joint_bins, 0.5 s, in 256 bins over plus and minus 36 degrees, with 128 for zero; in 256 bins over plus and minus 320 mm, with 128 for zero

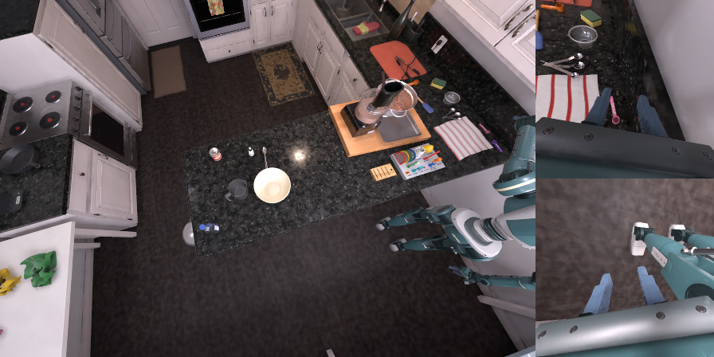R joints 2 27 -113 25 30 19 -113, 3 -334 478, -8 26 -96, -21 94 28, 40. L joints 107 43 -124 76 -128 80 105, 623 469 1113, 36 73 -58, 90 -44 0, 41. Torso joints 485. Base. Camera -1186 526 2173, 11 31 -94, 89 -46 -4

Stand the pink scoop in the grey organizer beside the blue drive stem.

128 128 128 128 128 128 128 94 100 126 125 126 113 116 153 95 128 128 128 128
